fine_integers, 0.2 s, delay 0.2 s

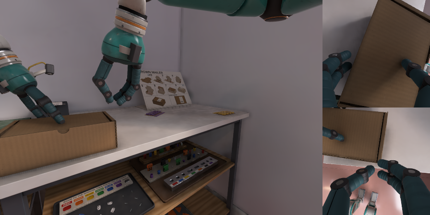R 517 -103 921, 41 17 -90, 26 -96 -6, 4, tips 0 -11 145, 12 11 147, -12 9 147. L 631 41 859, 1 -47 -88, -92 -35 18, 93, tips 0 56 145, 12 -53 147, -12 -54 146. Base. Camera 175 -45 954, 86 -47 -18, -48 -88 0
51666,-10316,92070,-29289,-3746,-6581,423,0,-1137,14539,1151,1052,14695,-1152,940,14651,63066,4092,85892,22639,-14909,3802,9286,0,5622,14529,1152,-5335,14686,-1152,-5413,14640,0,0,0

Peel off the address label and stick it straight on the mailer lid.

51874,-10794,92183,-29320,-3755,-6569,498,0,-1082,14524,1152,1073,14687,-1152,1010,14655,64050,5966,90151,22664,-15000,3860,9189,0,5450,14562,1151,-5366,14683,-1151,-5408,14642,15,-4,0
